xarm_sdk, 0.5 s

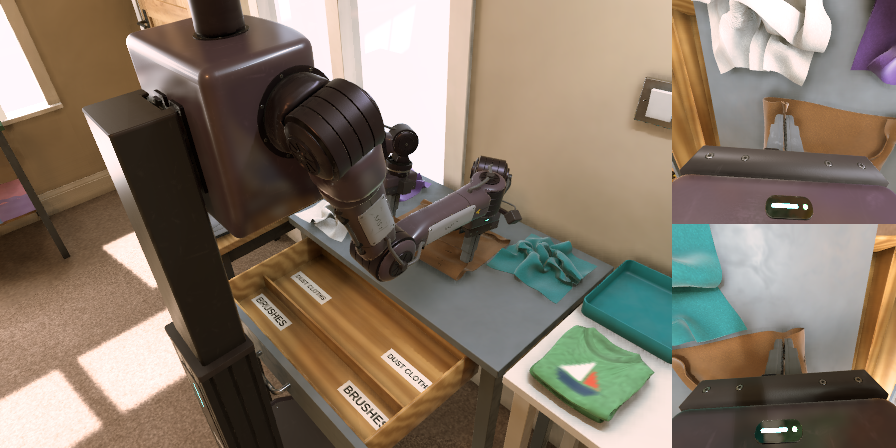R 475 -138 847, -26 0 -97, -97 0 26, 3. L 464 113 847, -26 -1 -97, 97 0 -26, 3. Base. Camera -245 -682 1613, 45 67 -59, 78 -61 -10
right.set_servo_cartesian([475.4, -138.3, 847.1, 164.8, -0.1, -90.1])
right.set_gripper_position(20)
left.set_servo_cartesian([464.4, 112.9, 847.2, -165.0, 0.4, 89.9])
left.set_gripper_position(20)
base.move(0.0, 0.0, 0.0)

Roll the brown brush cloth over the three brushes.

right.set_servo_cartesian([476.9, -138.4, 840.2, 164.8, -0.1, -90.1])
right.set_gripper_position(28)
left.set_servo_cartesian([466.5, 113.5, 839.3, -165.1, 0.3, 89.8])
left.set_gripper_position(35)
base.move(-0.1, 0.0, 0.0)
